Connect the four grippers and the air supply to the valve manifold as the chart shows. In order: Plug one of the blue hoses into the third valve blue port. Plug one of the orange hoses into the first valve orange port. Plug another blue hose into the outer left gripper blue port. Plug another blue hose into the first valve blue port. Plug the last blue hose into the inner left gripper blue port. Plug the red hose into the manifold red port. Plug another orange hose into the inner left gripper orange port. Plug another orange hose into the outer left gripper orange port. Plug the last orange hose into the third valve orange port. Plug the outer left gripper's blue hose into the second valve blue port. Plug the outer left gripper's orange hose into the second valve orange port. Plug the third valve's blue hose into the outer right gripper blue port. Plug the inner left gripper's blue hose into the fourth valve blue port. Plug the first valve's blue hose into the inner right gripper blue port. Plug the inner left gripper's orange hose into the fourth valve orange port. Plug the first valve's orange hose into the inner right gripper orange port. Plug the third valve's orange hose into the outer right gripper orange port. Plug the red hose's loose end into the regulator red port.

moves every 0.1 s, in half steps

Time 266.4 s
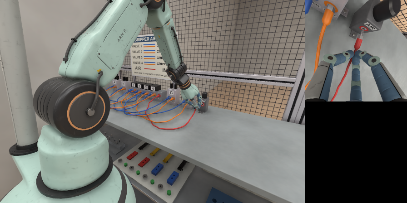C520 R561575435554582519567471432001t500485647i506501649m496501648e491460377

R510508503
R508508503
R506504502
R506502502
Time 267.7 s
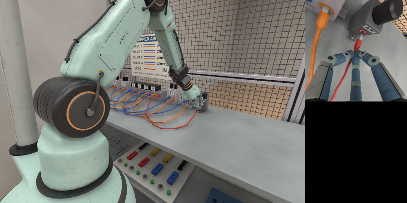C520 R563577437554582519567471432000t500486647i506501649m497501648e493462379

R491498489t500529481i461480463m536480465
R485496485
R481492484t500524486i467483472m530484474
R481490486t500518490i473487481m524487482
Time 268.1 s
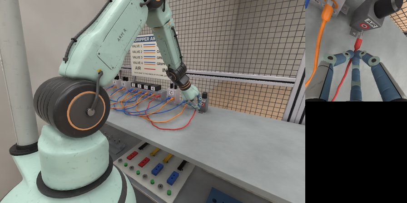C520 R560576434554582519567471432000t500486647i506501649m497501648e491459377

R485492489t500515493i477489485m520489486
R494496498
R502500504t500515492
hold
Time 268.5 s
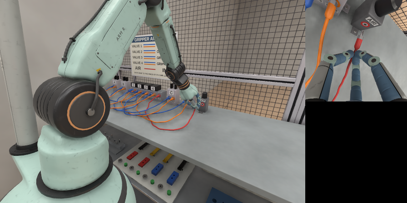C520 R559575433554582519567471432001t500485648i506501649m496501648e490458376

R502500502
hold
hold
R507502507
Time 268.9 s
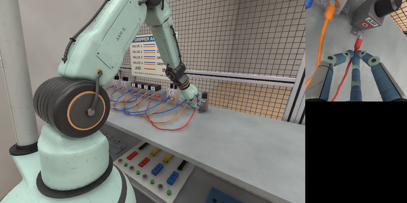C520 R559575433554582519567471432001t500485648i506501649m496501648e490458376

R513504513
R511504511
hold
hold
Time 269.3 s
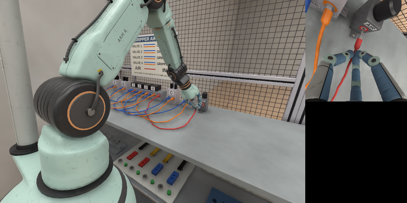C520 R561576435554582519567471432001t500485648i506501649m496501648e491460377

hold
hold
R502502502
R506504504
R508504505
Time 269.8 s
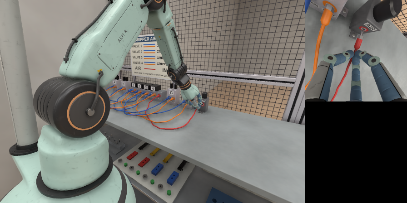C520 R561576436554582519567471432001t500485648i506501649m496501648e492460378

R506504502
R504504502
R504502502
R506500504
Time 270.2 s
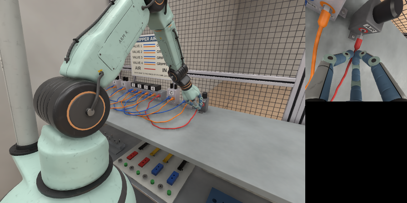C520 R562577436554582519567471432001t500485648i506501649m496501648e492461378

R505498506
hold
Rt500518490i474487481m524487482
R502500504t500521488i470486477m527485478
